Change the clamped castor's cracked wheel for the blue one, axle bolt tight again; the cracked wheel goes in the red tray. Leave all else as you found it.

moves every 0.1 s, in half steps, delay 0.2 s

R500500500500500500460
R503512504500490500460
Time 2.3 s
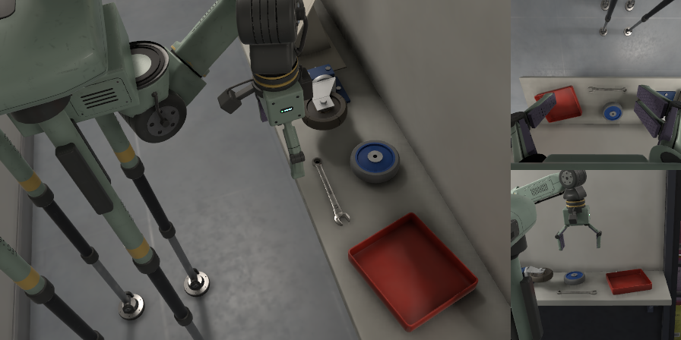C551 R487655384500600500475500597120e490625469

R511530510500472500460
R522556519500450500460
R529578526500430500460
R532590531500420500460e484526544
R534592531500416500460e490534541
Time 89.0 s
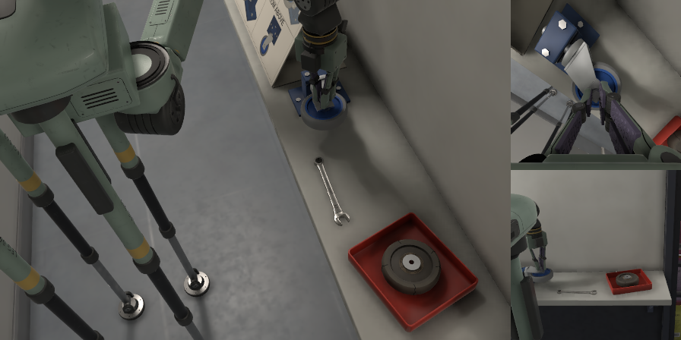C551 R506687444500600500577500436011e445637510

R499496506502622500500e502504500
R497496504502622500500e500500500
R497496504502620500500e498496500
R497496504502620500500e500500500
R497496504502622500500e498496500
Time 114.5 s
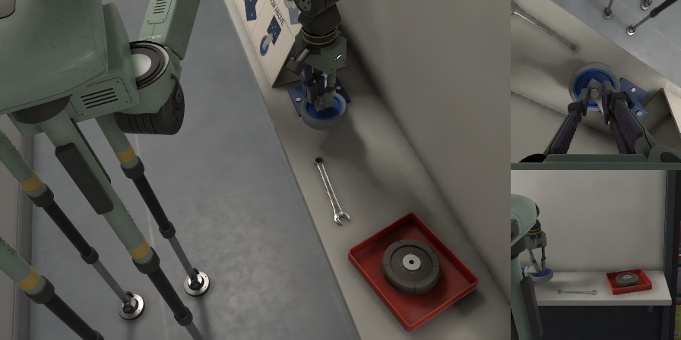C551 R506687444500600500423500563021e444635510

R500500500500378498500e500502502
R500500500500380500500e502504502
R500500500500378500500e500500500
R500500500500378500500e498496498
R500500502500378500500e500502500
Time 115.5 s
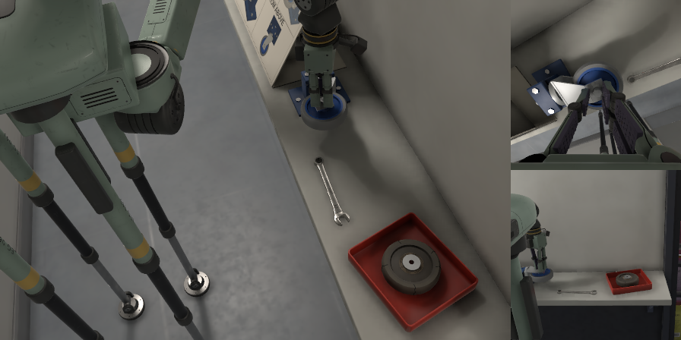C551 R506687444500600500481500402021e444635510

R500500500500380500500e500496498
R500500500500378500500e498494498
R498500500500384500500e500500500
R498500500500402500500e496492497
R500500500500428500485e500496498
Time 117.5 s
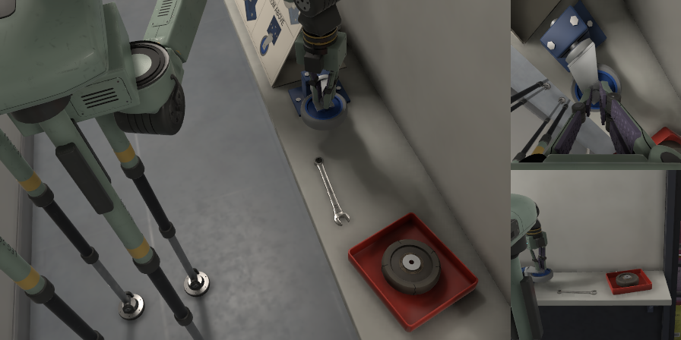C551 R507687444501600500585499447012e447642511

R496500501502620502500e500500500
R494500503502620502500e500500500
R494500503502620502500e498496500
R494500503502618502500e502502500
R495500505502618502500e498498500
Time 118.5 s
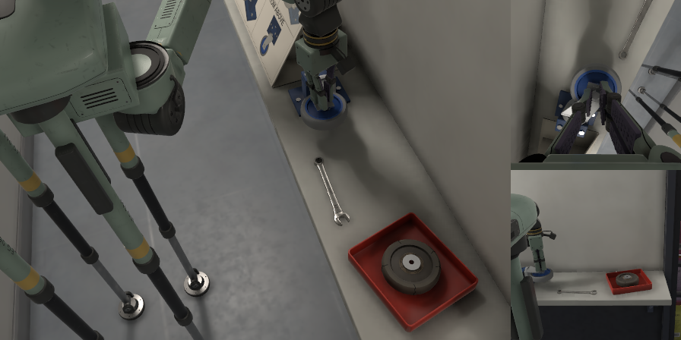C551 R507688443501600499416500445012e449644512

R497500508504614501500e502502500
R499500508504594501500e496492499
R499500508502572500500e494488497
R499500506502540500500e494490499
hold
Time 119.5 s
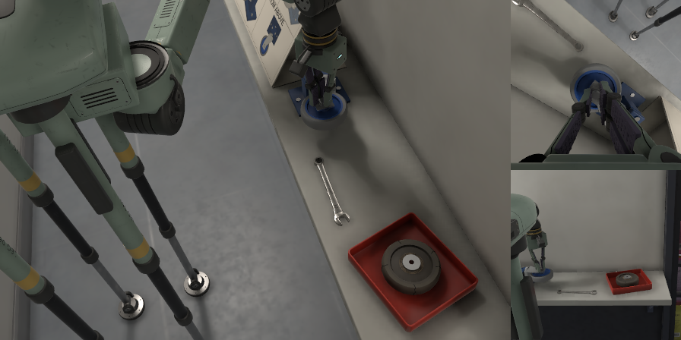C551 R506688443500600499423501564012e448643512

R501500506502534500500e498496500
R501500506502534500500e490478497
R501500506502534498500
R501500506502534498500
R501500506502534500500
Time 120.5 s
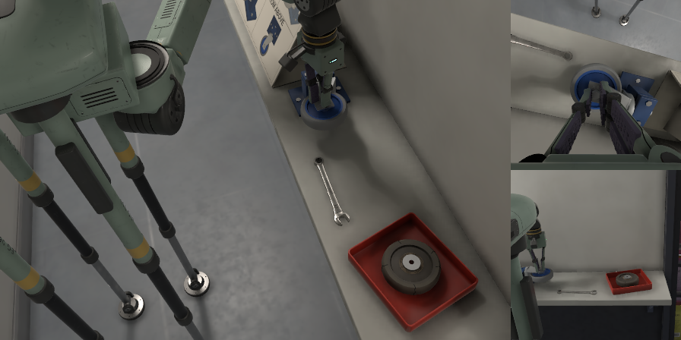C551 R506688443500600499452501588012e449644512

R500500502500500500510
R500500502500500500509
hold
hold
hold
R499490496500498500500
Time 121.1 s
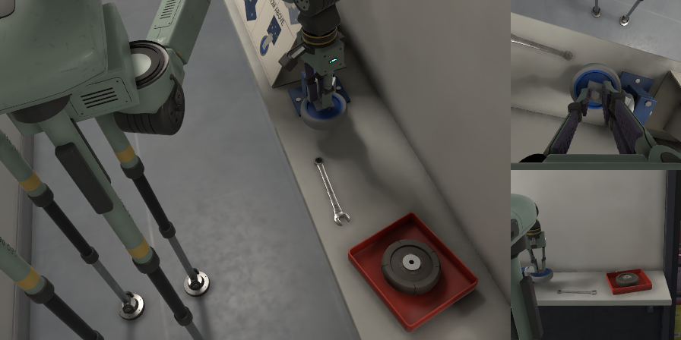C551 R506688444500600499452501588021e448644512

R497476492502494500515
R488474468502474500500
R477486432502446500500
R468498407500428500500e531436462
R465500398500422500500e560470462
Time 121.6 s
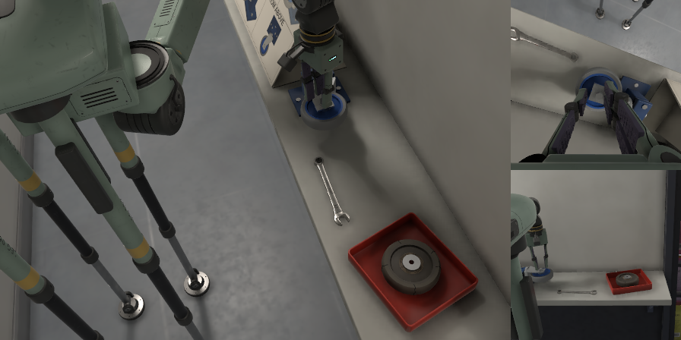C551 R504684439500600500441500581032e449640510

R480516407498422500500e576498462
R502540413498422500500e590520460
R517564420498424500500e595536456
R525580421498426500500e588526449
R527578433498436500500e573524451
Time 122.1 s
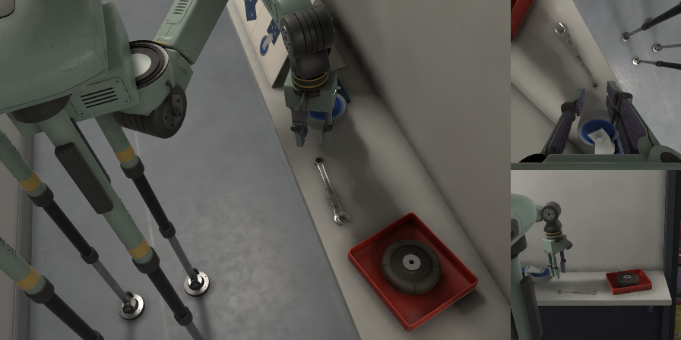C551 R500687417500600501405500530036e465633500

R523562449498448500500e560534462
R515542466498466498500e539530477
R506520487498484498500
hold
hold
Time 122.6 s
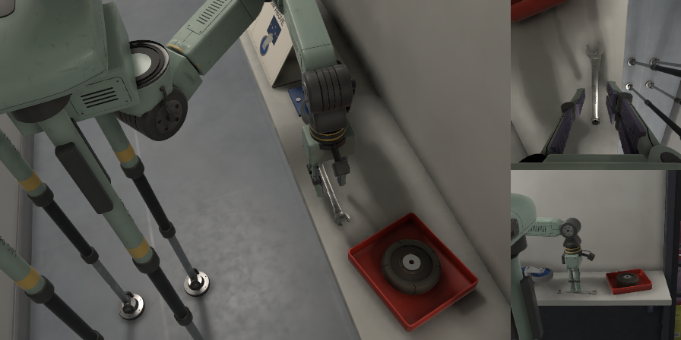C551 R505705401500600500402500479036e483641489

R502502500500502500500
R502512500500504500500
R502524500500504500500
R502528500
R500522500500502500464
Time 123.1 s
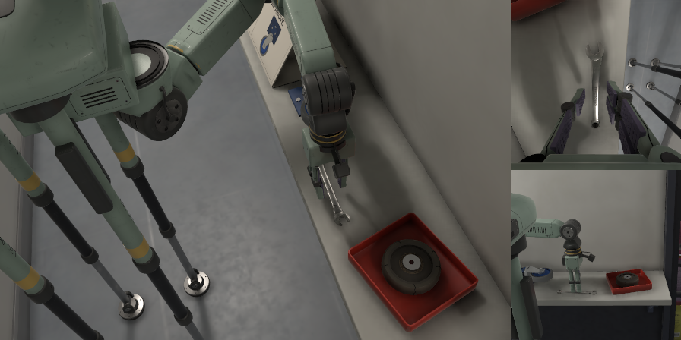C551 R505706401500600500402500479036e484641489

R500512500
hold
R500502500
hold
hold
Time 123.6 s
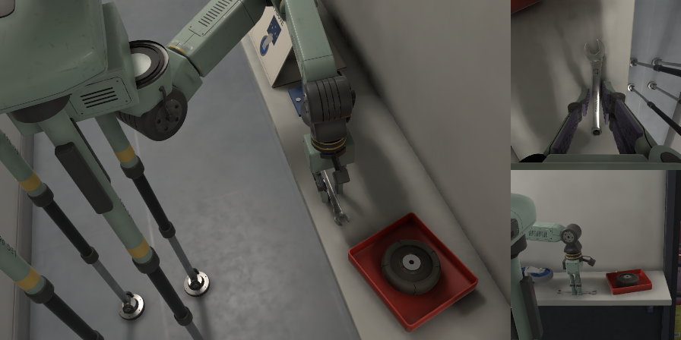C551 R506710401500600500402500480016e485644489

R500484502500498500500
R497466506500492500500
R487454524500468500500
R474454545500444500500
R468452560500428500500e431476547
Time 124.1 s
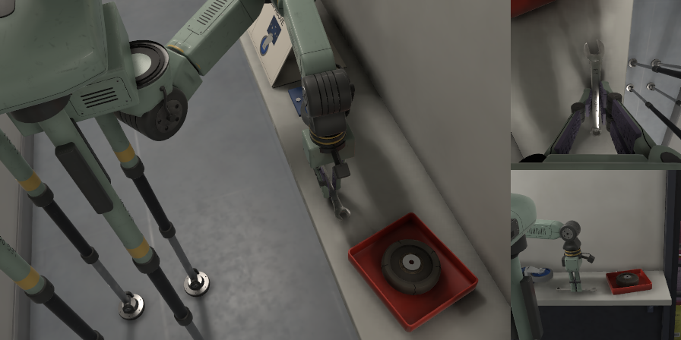C551 R505706402500600500403500476013e483642490

R465454562500422502500e435498550
R465458562500420502500e427494547
R467458564500420502500e416476537
R465456564502420502500e412476537
R465456564502420502500e423498536
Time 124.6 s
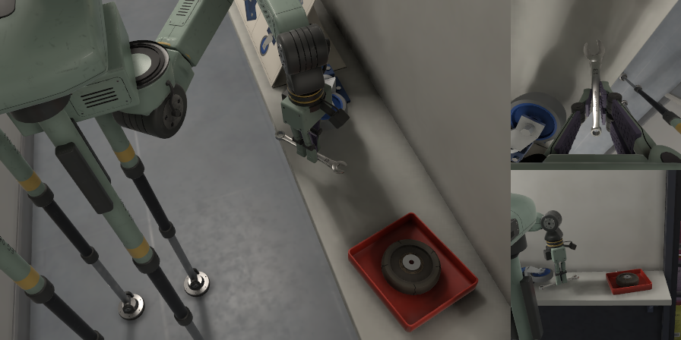C551 R497694417501600499439500421013e466637501

R465456562500420502500e415496531
R467456562500422502500e404482523
R473464553502436500500e414474511
R479474538502452500500
R489486521500472502500
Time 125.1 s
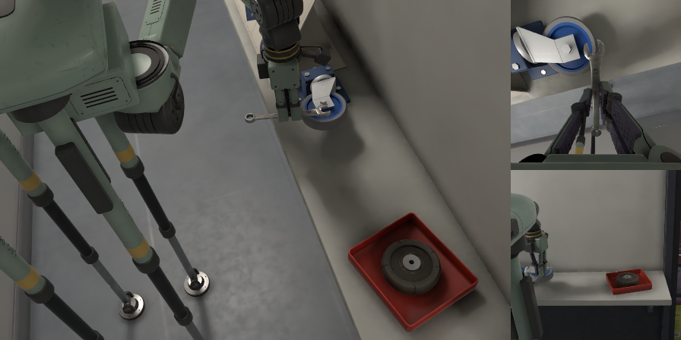C551 R488683434500600500505500400013e442633510

R497494508500490502500
hold
hold
R500524500500502500500
R502544502
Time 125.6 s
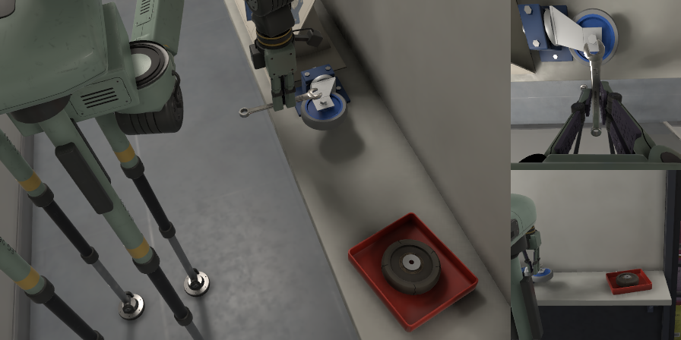C551 R486680437500600500522500402013e433631510

R507542505500502498500
R513524508500502498500
R518510513
R520504513
R513500508
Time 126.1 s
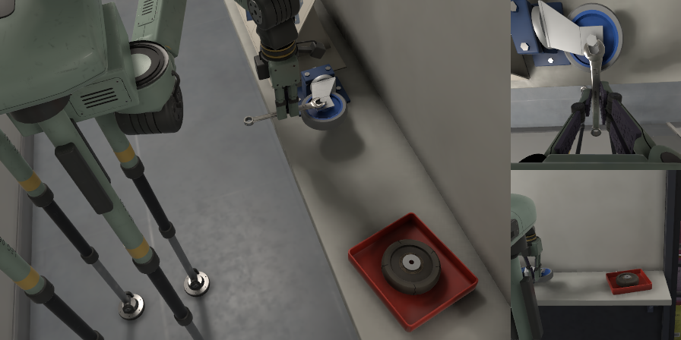C551 R487687438500600500520500402013e434634511

hold
hold
R503498506500504498500
R501498510500510498500
R500498512500516498500
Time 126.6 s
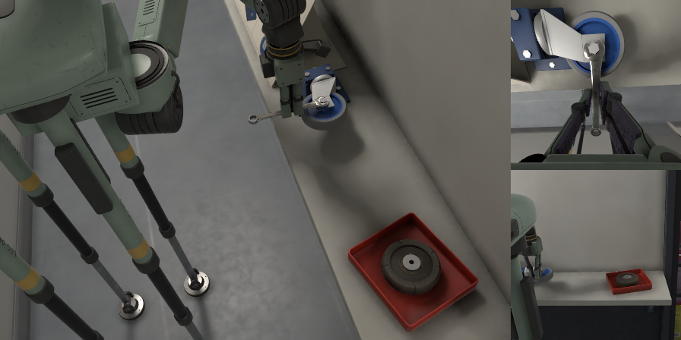C551 R489688439500600500520500402013e435634511

R502498514502520498500
R502498516502522500500
R502498516500524498500
R504498517500524498500
R504498517500524498500
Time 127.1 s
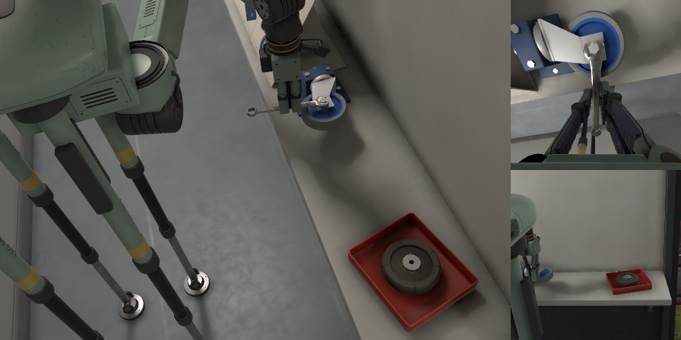C551 R489688442499600500503500400013e434638513

R504498517502524498500
R506498519502526498500
R506498519502526498500
R506498519502526498500e492506503
R506498517502522498500e484490500
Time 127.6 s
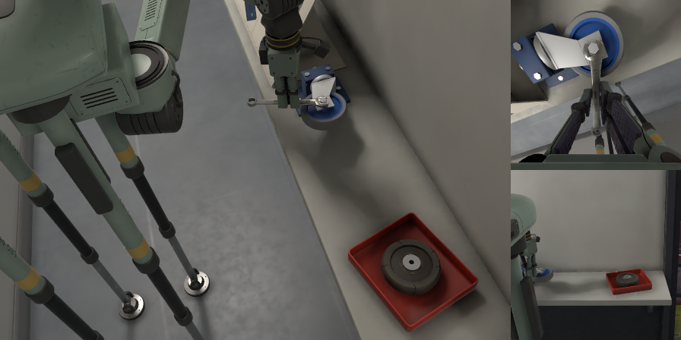C551 R489688445499600499485499401013e433643515

R506498515502518498500e484488500
R505498511502512498500e490492499
R505498507
hold
hold
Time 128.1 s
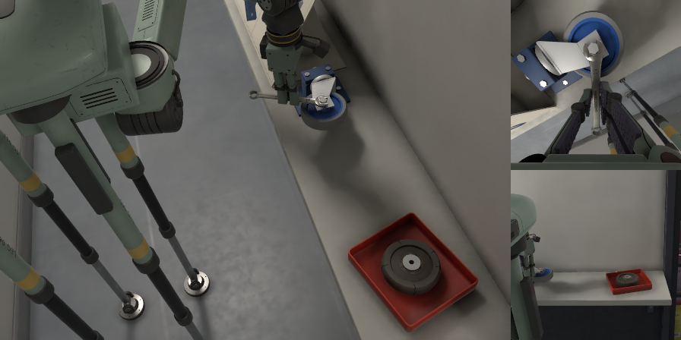C551 R489688448499600499470499405013e431643515

R505500507500506498500
R505500509501510496500
R505498509503510496500
hold
hold
R504498501502494498500
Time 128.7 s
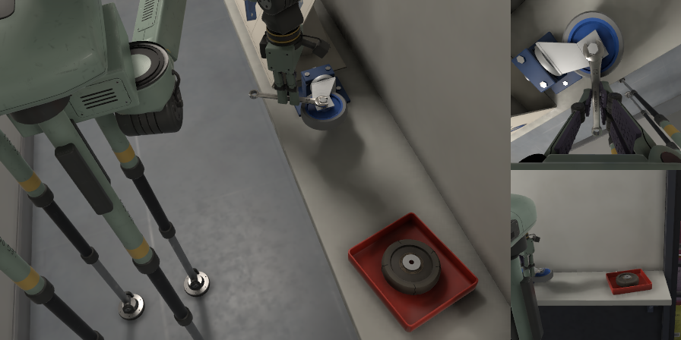C551 R489688448499600499469498405013e430643515

R499498494502484498500
R483500494502484498500
R466496495
R466484495
R478474487500504500500
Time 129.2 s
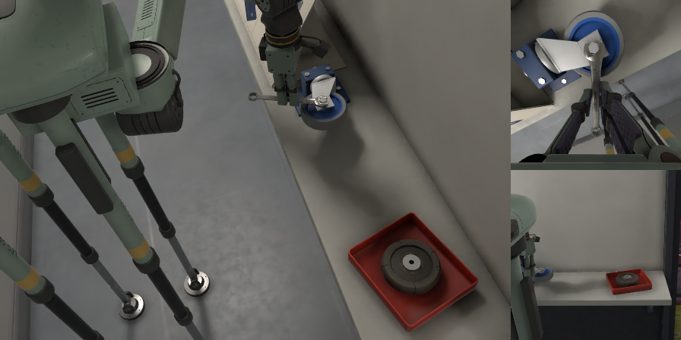C551 R488688447500600500476500403013e430641515

R484480455500526500500
R488492422500548500500
R510498398500566500500
R537504390500574502500
R555520394500574502500
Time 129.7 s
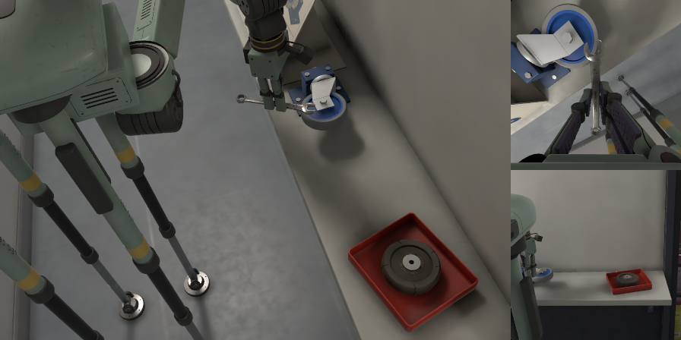C551 R482684438501600500460500408013e434638513

R559540405498570500500
R564560416498564498500
R565574422498560498500
R562576432498552498500
R554572441498546498500
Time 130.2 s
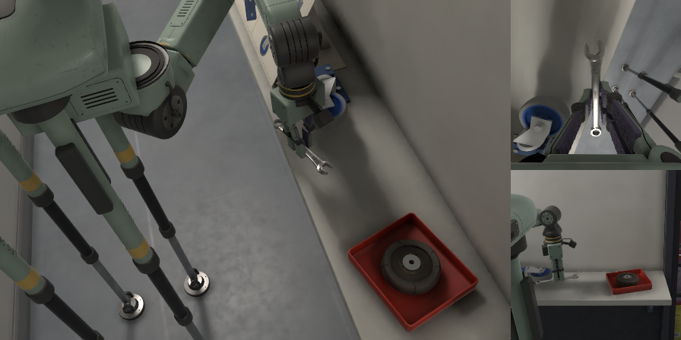C551 R495692413499600501414500449013e470638499

R533564462498530498500
R512550485
R502528498
R500510502498500500515
hold
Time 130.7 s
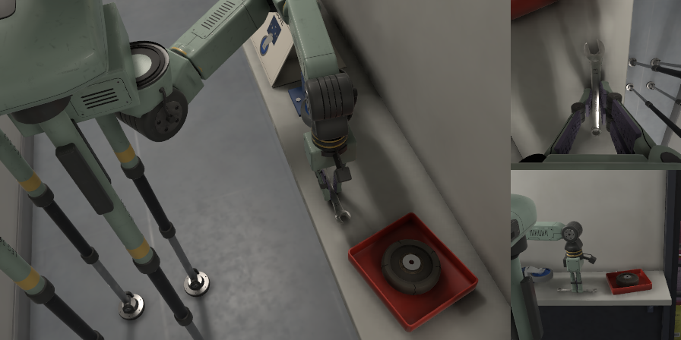C551 R506709401500600500402500479013e486648489

hold
hold
hold
hold
R500480500
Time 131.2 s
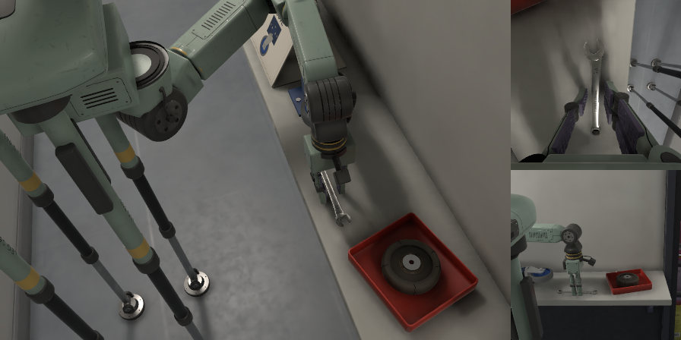C551 R506710401500600500402500479028e486648489

R496460497500500500540
R486444496500500500540
R473438492500500500540
R467436492500500500540e495472493
R465438491500500500540e495472493
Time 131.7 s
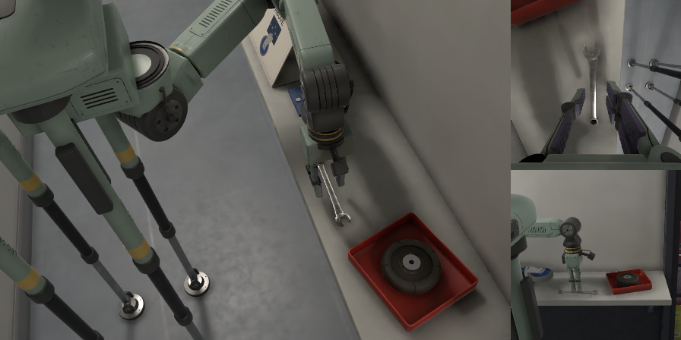C551 R505703400500600499402500479036e485645489

R465438491502500500540e495468491
R463436491502500500540
R463436489500500502540
R465440489
R471448492
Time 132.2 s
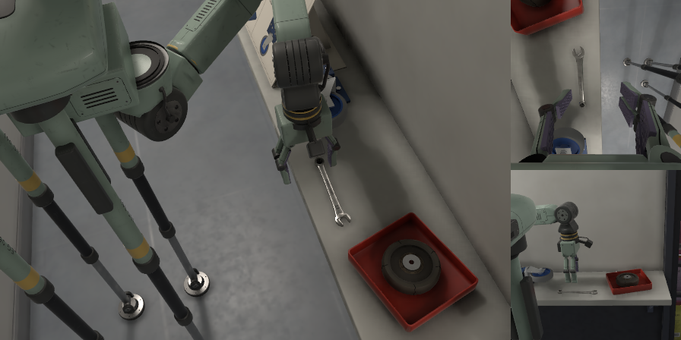C551 R495687398501600500402501479079e483637487

R478462495
R488480498
R496494499
hold
hold
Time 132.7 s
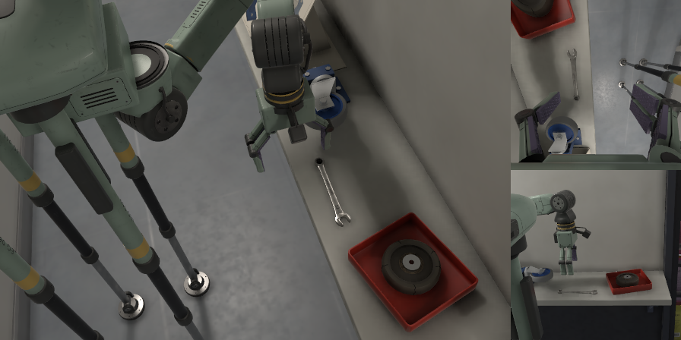C551 R489675396500600499402500479110e481631485

hold
hold
hold
hold
hold
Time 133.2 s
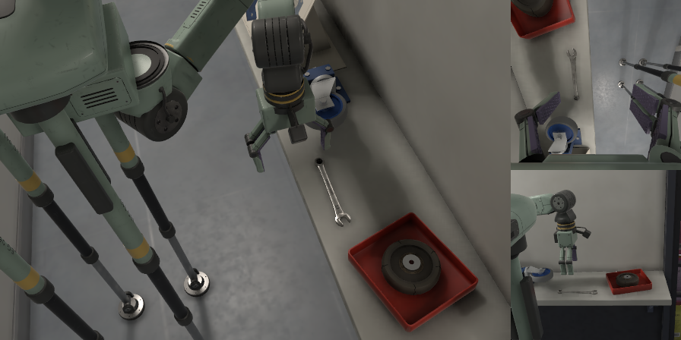C551 R489675396500600500402500479110e481631485

hold
hold
